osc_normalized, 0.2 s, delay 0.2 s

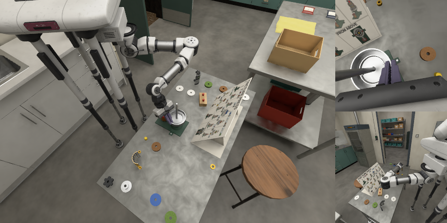R 463 -392 118, 34 -38 -86, -74 -67 0, 4. Base. Camera 478 -847 928, -3 54 -84, 100 -2 -5

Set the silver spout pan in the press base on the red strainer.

[0.000, 0.000, 0.000, 0.000, 0.000, 0.000, 0.66, 0.000, 0.000, 0.000]
